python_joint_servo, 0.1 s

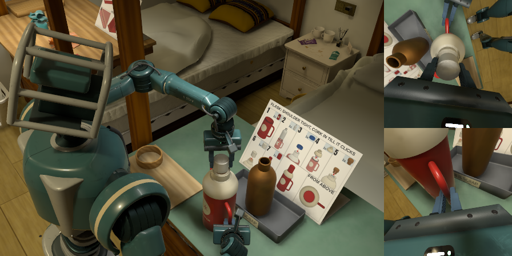R joints -16 38 -7 117 69 -41 -43, 405 -185 108, 57 64 -51, 75 -67 0, 12. L joints 99 -3 -94 76 -80 87 -50, 438 -96 294, 0 -1 -100, -79 61 -1, 49. Torso joints 488. Base. Camera -194 -727 1156, 49 60 -63, 77 -63 0
right.servo_j([-0.277, 0.660, -0.124, 2.036, 1.211, -0.724, -0.755])
right.gripper.move(0.012)
left.servo_j([1.731, -0.044, -1.648, 1.325, -1.393, 1.515, -0.864])
left.gripper.move(0.049)
torso.move(0.488)
base.move(0.000, 0.000, 0.000)

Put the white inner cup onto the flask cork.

right.servo_j([-0.280, 0.658, -0.124, 2.034, 1.219, -0.716, -0.768])
right.gripper.move(0.000)
left.servo_j([1.718, -0.044, -1.658, 1.328, -1.405, 1.502, -0.862])
left.gripper.move(0.040)
